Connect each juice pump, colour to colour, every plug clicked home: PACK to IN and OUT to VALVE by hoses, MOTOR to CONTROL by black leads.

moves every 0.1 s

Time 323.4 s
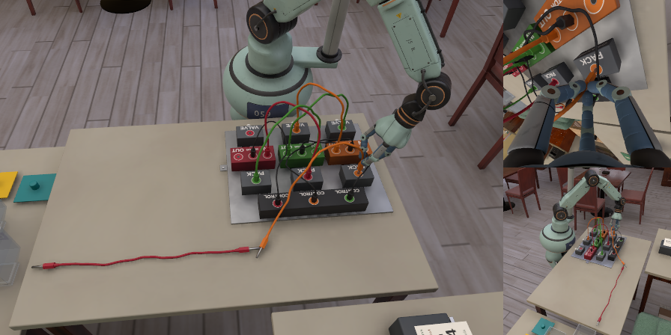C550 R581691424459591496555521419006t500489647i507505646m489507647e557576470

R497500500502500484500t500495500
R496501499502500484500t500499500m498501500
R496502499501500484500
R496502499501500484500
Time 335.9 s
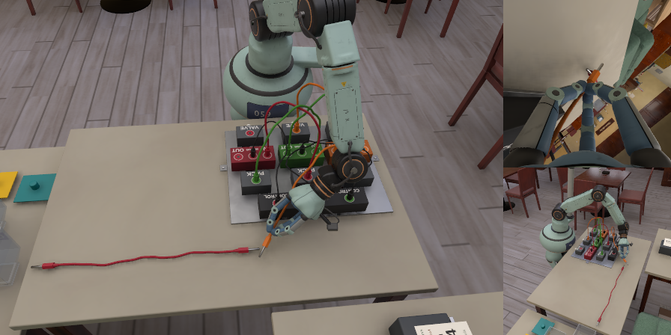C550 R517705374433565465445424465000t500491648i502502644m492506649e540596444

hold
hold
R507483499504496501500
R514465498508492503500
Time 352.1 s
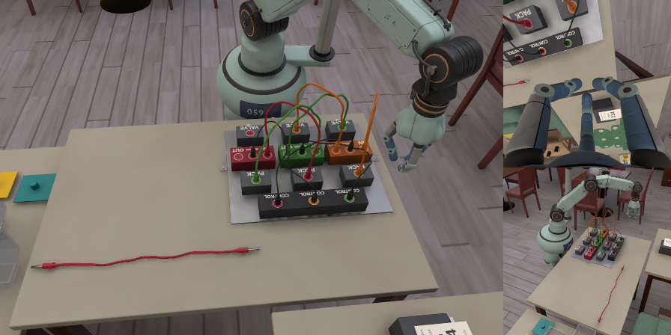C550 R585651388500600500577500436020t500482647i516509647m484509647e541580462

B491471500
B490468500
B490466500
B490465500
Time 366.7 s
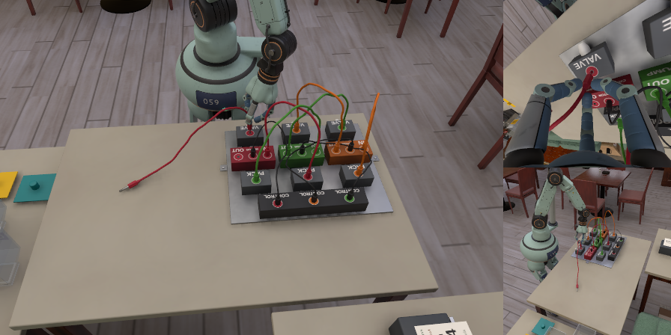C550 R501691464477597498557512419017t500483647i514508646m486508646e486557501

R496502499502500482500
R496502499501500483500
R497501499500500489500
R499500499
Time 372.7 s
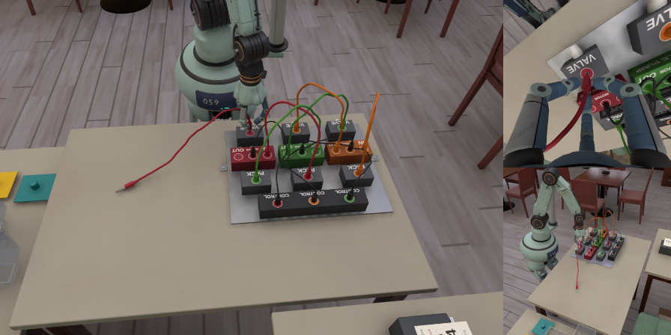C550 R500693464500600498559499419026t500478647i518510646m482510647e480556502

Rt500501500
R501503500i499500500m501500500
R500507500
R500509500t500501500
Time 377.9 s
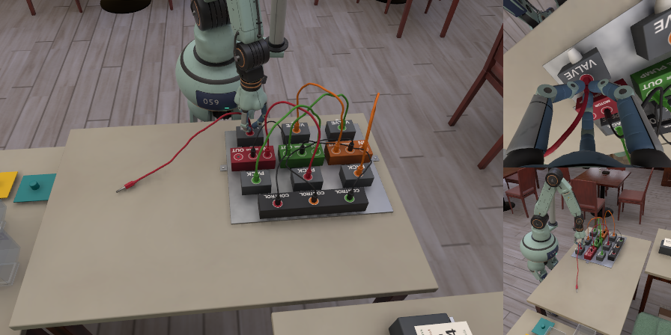C550 R501699464500600498559499419009t500487645i509506645m488508646e482558498

R499486499
R498473498i503502500m499500500
R496462495t500498501i504502501
R489457488499501500500
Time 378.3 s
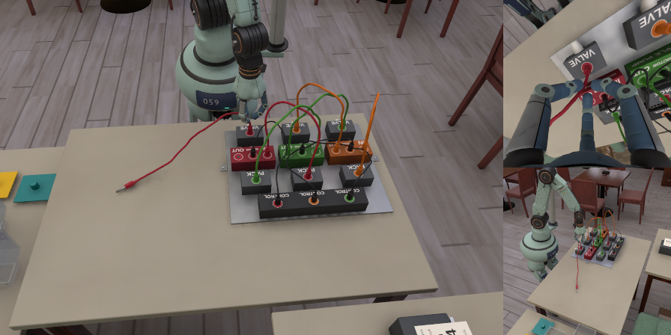C550 R499685462500600498559498419016t500484646i513508646m486509646e477554508

R482460483498503499500t500498501m499500501
R481471482496509498500
R483484484494516496500
R482493484491521494500
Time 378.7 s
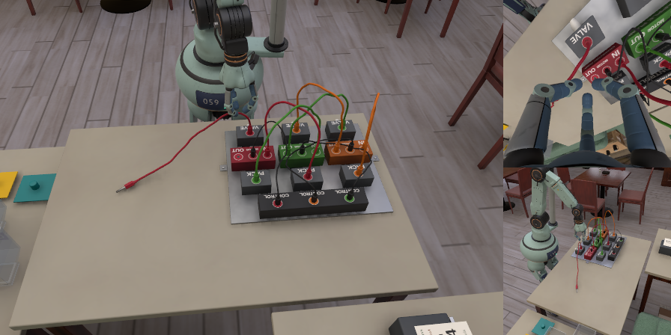C550 R491674454504599490543489410019t500483646i514509646m485509647e471550518

R480497483490525493500
R478498481489527493500
R477500481488528494500
R476502480487528493500
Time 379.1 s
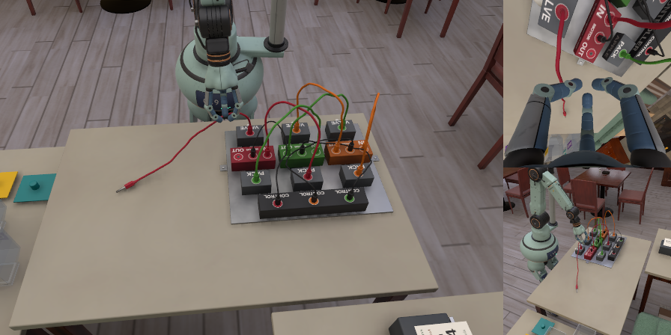C550 R482673445507595471502471404019t500483646i515509646m485509647e470550522

R475504479487528493500
R473504479488528493500
R471504479488528493500
R470505479488529493500i501500500
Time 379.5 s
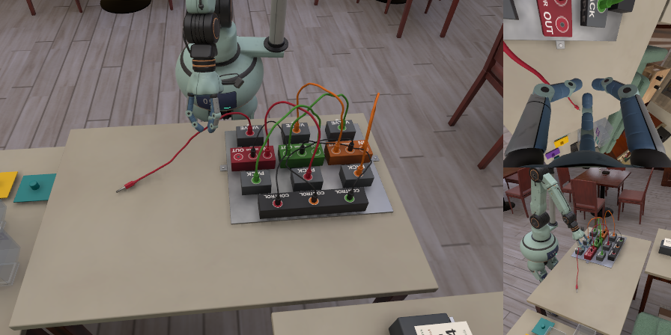C550 R470674435501588452459457420019t500483646i515509646m485509647e469550518

R469507479488529493500
R467508479488528493500
R467509479489527492500
R466511480489527492500
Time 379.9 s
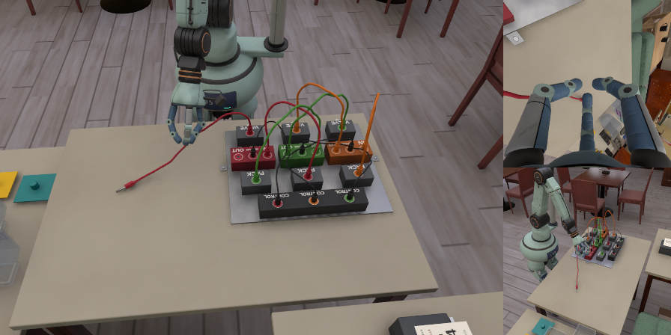C550 R457677427490580442429453448019t500483646i515509646m485509647e468553509

R465512482489527493500
R463515487489528494500
R462519493490528495500
R461523500491529496500
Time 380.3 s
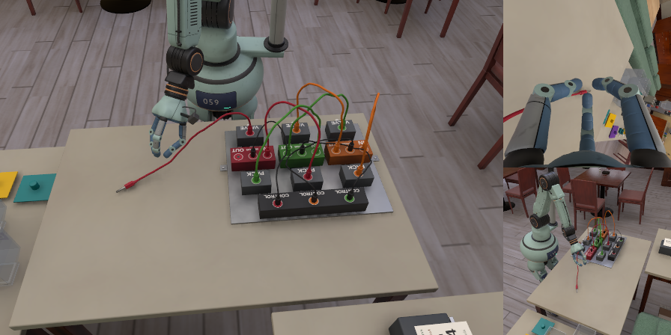C550 R438684421469572438410457495019t500483646i515509646m485509647e464559495

R462525504491529497500
R465528505490527499500
R471530505491523500500
R479531504494518501500
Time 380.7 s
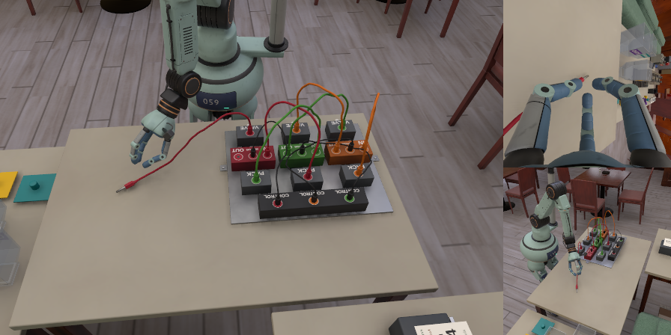C550 R423696423448565444414461534019t500483646i515509646m485509647e460569479

R487530504496513501500
R494525503
R497518502500502501500
R499510501
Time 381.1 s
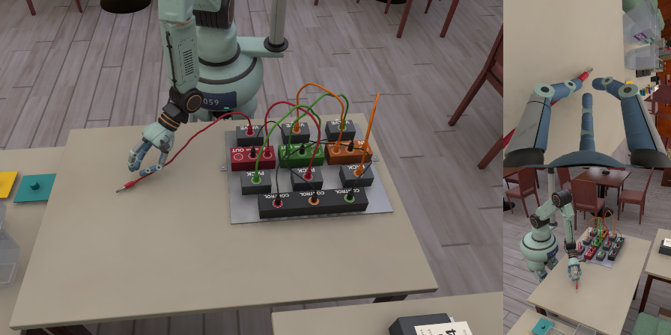C550 R420705424443563448418461543019t500483646i515509646m485509647e459580468

R500503500500500500500
hold
hold
R498509497500505500500
R497517494500511500500
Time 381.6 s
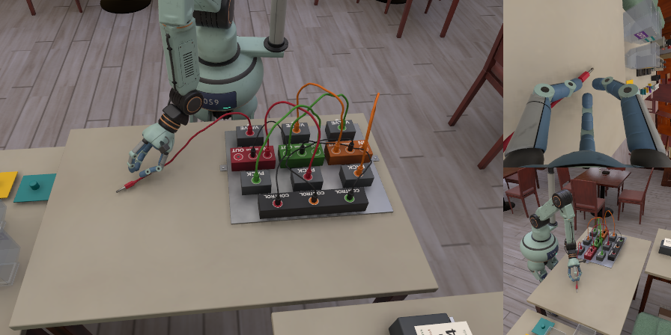C550 R419707424441563449419462545019t500483646i515509646m485509647e459582466

R498518494500511500500
R500515496500508500500
R500512498500505500500
R500508499
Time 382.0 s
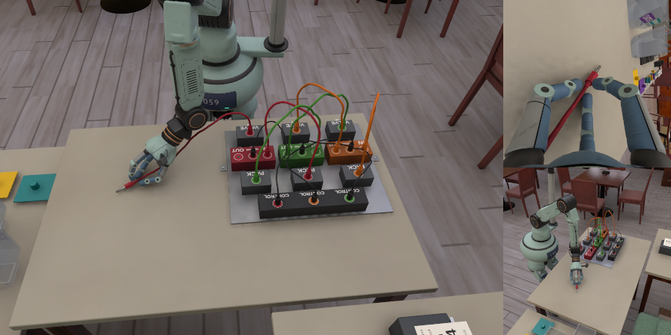C550 R419714422435563457426462555019t500483646i515509646m485509647e461589461

R500504500
hold
Rt500498501
Rm499498500
Rt500502501i496498500m504496499
R499503501t500503501m504496500
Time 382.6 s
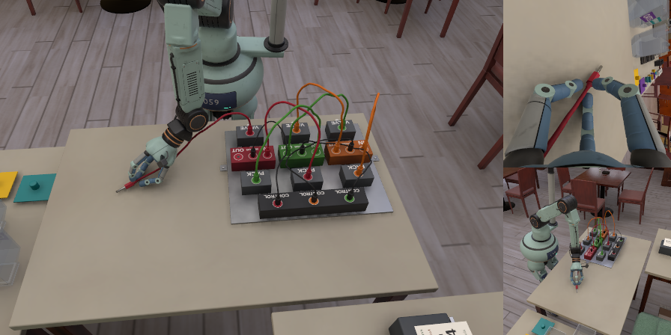C550 R419714422435563457426462555016t500485646i515508646m486509647e461589460

R498504501t500503501i496498500m504497500
R498504501t500503501i496498500m504497500
R499504501t500503501i500500501m503497500
Rt500503501m504497500
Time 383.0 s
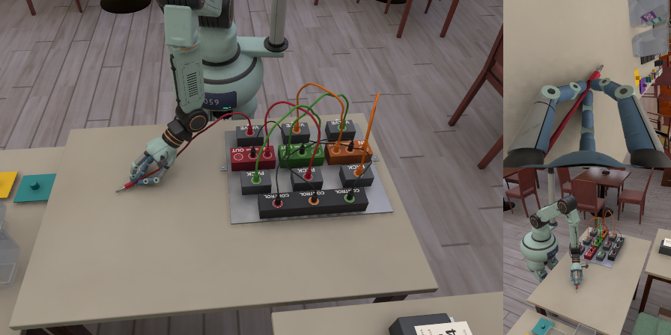C550 R419715422435563457426462555008t500491646i512508648m491507647e461590460

R498504501t500499501i500499499m504496500
Rt500503499i493495497m505495497
Rt500506497i489493495m509493494
R498501500t500507496i489494495m510492493
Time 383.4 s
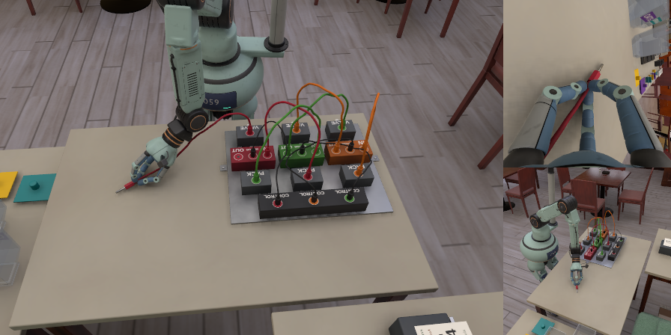C550 R419715422435563457426462555005t500491646i509505646m491507647e461590460

R498496501t500505497i493496496m508493495
R498491500
R499488500i494497497
R500484500
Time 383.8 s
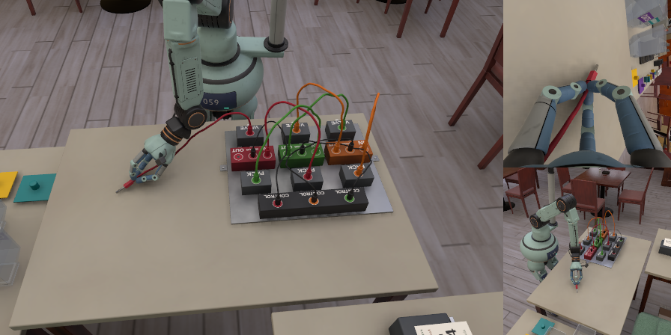C550 R418712422435563457426462555003t500491646i508504645m491507647e461587462

R500482500
R500488500
hold
hold
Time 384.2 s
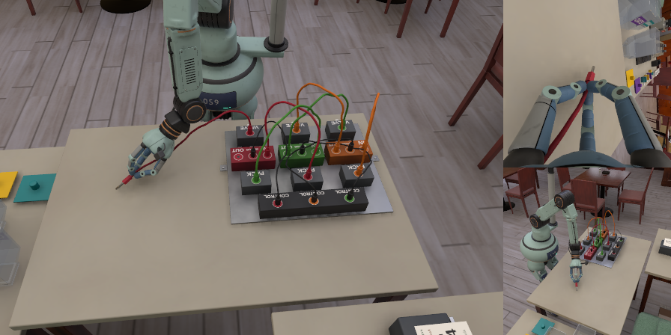C550 R418707422435563457426462555003t500491646i507504645m491507647e461582466

hold
hold
R506488498497501494500
R513476497494502487500
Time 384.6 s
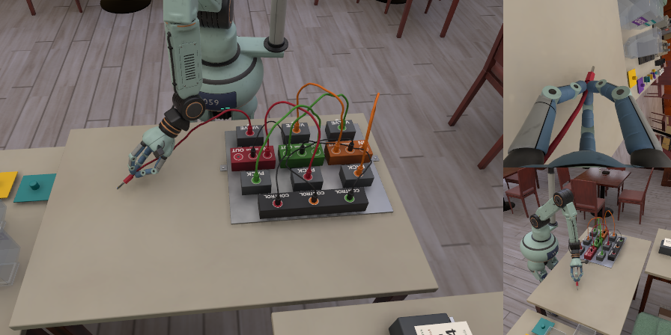C550 R419705421437565457425465556003t500491646i507504645m491507647e462580468

R520468497492502481500
R525466498492502477500
R531466499493502474500
R538468500496501472500
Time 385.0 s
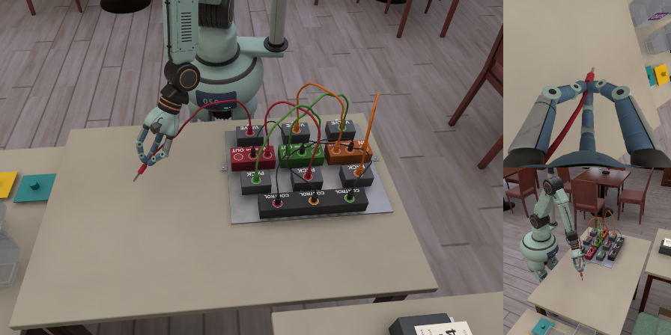C550 R433689421463578450421502561003t500491646i507504645m491507647e463564486

R543471502499500473500t500506497i495497497m509493495
R545474503502500474500t500507497i494497496m510493494
R545477504506499475500t500508496i492496495m511492493
R546479505509498476500t500509496i492496495m512491492
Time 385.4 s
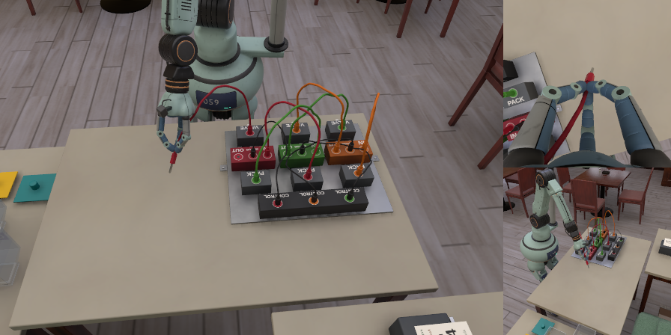C550 R453679423496588454427529561002t500491646i507503645m491507647e465555502

R548483509514497479500t500510495i491495494m513491491
R549488512517496481500i490495494m514490491
R549495514521495483500t500511494i489494493m516489490
R546501516525495486500t500512494i488494493m517488489
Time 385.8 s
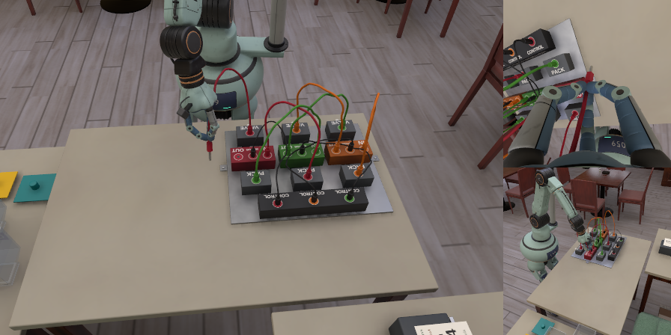C550 R475675430522596480431529566002t500491646i506503644m491507647e467554505

R540506515525495489500t500513493i488493492m518488488
R534511513523495493500i487493491m519487487
R526516509518496496500t500514492i486492490m520487486
R517519506512497498500i487493491m519487487
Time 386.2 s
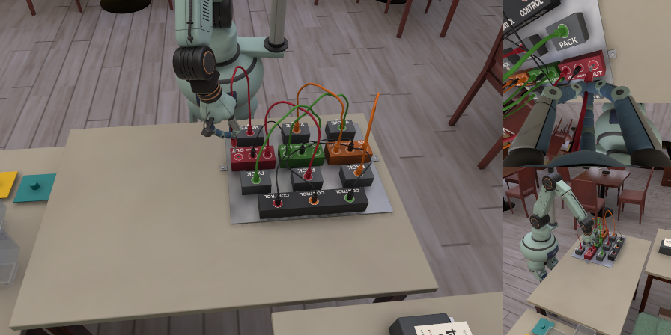C550 R488680436530595511429514568002t500492646i506503644m491507647e469560492

R510518504506498498500t500509496i492496496m513491492
R506513503502499499500t500507497i494497497m511492494
R503507502
hold
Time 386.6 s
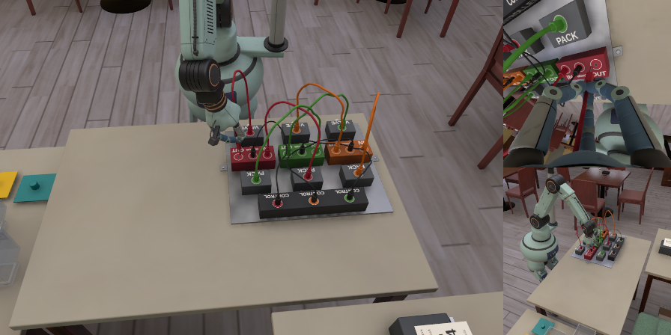C550 R491685437531594515428513568002t500491647i506503645m491507648e470563487

hold
Rt500508496
hold
hold
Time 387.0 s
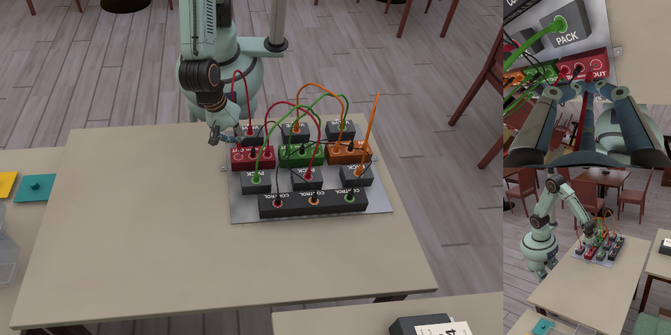C550 R491685437531594515428513568002t500491647i506503645m491507648e470563487

hold
hold
hold
R500500501500500503500
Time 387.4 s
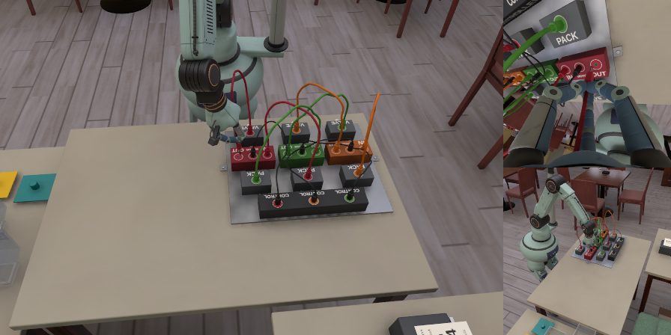C550 R491685437530594515428512568002t500491647i506503645m491507648e470563487

R501501501500500506500
R502502501500500507500
R502502501499500507500
R501503501499500505500
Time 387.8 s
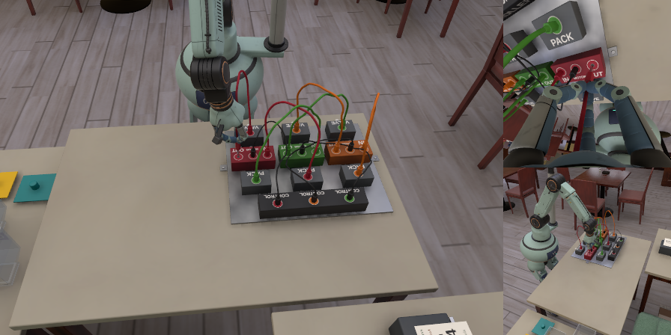C550 R491686437521597514427506568002t500491647i506503645m491507648e472563488

R501504501
R500504500
R500504499
R500503500
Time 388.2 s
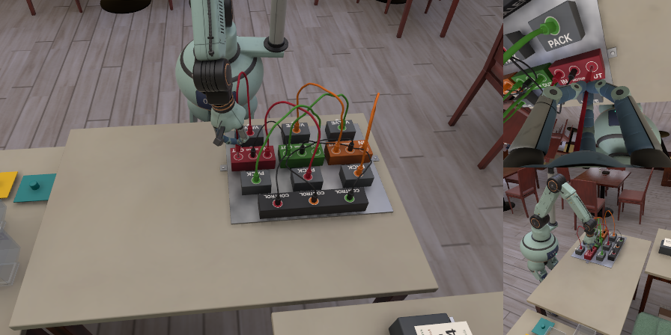C550 R491688437520597514427505568002t500491647i506503645m491507648e473563487

R500503500
R500504500
R500505500
R500505500
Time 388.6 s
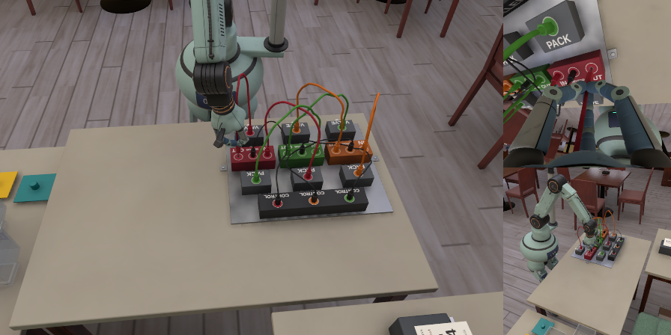C550 R491689437520597514427505568002t500491647i506503645m491507648e473564486

R500505500
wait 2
R500501500i493496496m512491493
Ri494497496m511491493
R500501501500500501500m511492493
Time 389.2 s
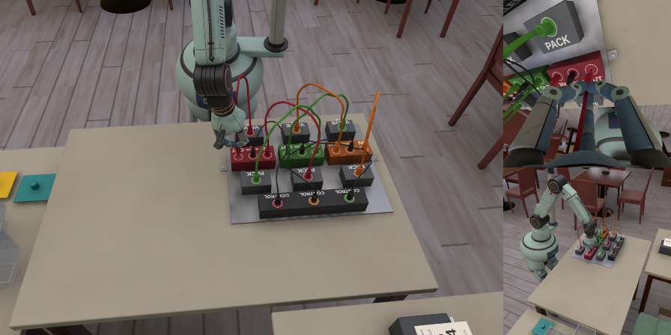C550 R491690437520597514427505568002t500491647i506503645m491507648e473565485

R501501502496500506500t500504497i497499498m507494495
R502501503492500511500t500497499i503502501m500498498
R504504504490500514500t500493500i507505502m495501499
R504506503491500513500t500493501i508506503
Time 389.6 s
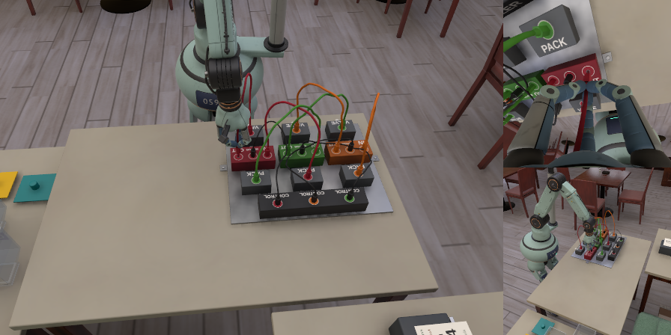C550 R491691438506600504426502568006t500488646i509504645m490506646e476562489

R503504501494500508500t500495501m495502500
Rt500498500m498501500
Ri501500500
hold
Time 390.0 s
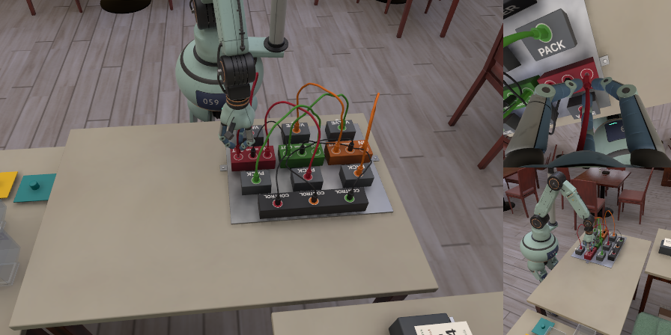C550 R492692438499600499426500568017t500483646i514508647m486508646e478562490

hold
Rt500505500i495498500m504498500
hold
R499501501t500505500i495498500m504498500
Rt500505500i495497500m504497500
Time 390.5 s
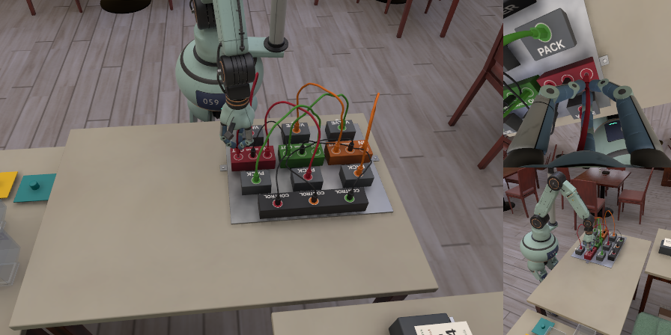C550 R492692438499600499426500568007t500489647i510506647m490506646e478562490

R500500500t500503500i495497500m504497500
Rt500499500i500499499m504497500
Rt500505498i493495496m505497497
Rt500514493i483490489m515492490
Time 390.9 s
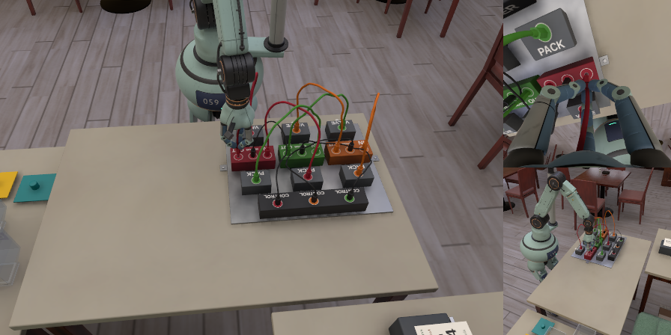C550 R492692438499600499426500568005t500489647i509505647m492504647e478562490

Rt500518490i478487485m519490486
hold
Rt500516491
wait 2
R500501500
R500502500
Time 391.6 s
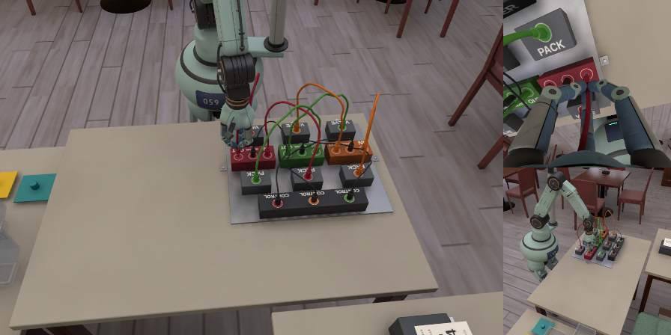C550 R492692438499600499426500568003t500491647i508505647m492504646e478562490

R500505500t500517491i478487485m520489486
R500510500t500519489i476486482m522487483
R500513501t500521488i473484480m524486481
R500513501t500522487i472484479m525486480
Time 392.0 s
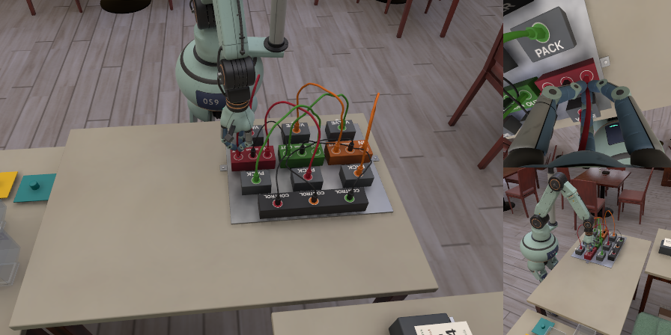C550 R492695438499600499426500568002t500491647i508505647m492504646e478563488

R500515501i472484479m525486480
R500518500
R500517500
R500517501
